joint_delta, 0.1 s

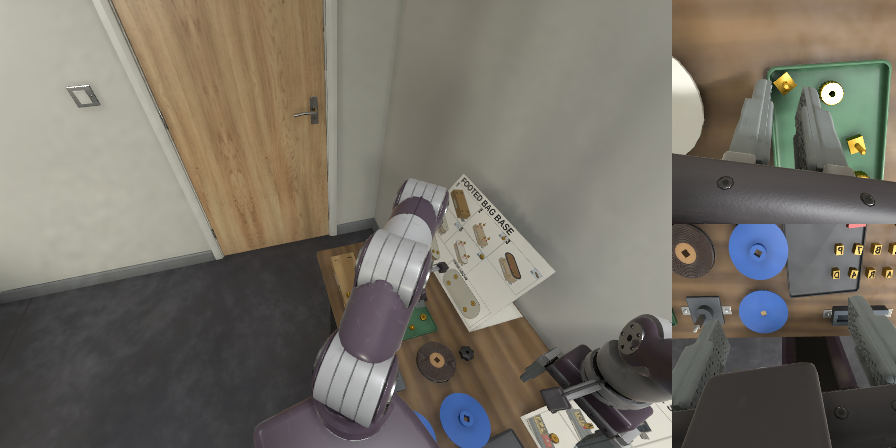R joints -37 18 4 111 0 47 37, 349 33 341, 0 0 -100, 0 -100 0, 94. L joints 39 53 30 86 86 16 33, 416 396 45, 29 -12 -95, -40 -92 -1, 21. Torso joints 854. Base. Head 65 46. Camera -23 75 890, 29 62 -72, 90 -43 0

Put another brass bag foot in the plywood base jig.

R500499500501500500500500 L498512517475519500483500 B500500500
